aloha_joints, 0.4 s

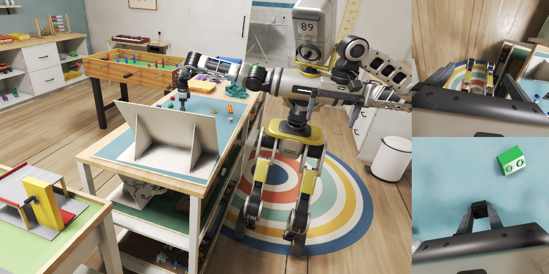R joints 153 79 65 72 66 59 -82, -142 -670 25, 0 0 -100, -90 -43 0, 30. L joints 107 21 -70 91 -72 115 -104, 398 67 347, 0 0 -100, 0 -100 0, 110. Torso joints 353. Base. Camera 1193 -65 667, -82 -27 -50, -34 94 5
[1.872, 0.374, -1.220, 1.586, -1.253, 2.010, -1.807, 1.00, 2.669, 1.380, 1.128, 1.256, 1.155, 1.028, -1.436, 0.28, 0.353, 0.000, 0.000, 0.000]

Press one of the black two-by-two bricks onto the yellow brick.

[1.872, 0.374, -1.220, 1.586, -1.253, 2.010, -1.807, 1.00, 2.658, 1.326, 1.137, 1.300, 1.133, 1.038, -1.423, 0.00, 0.353, 0.000, 0.000, 0.000]
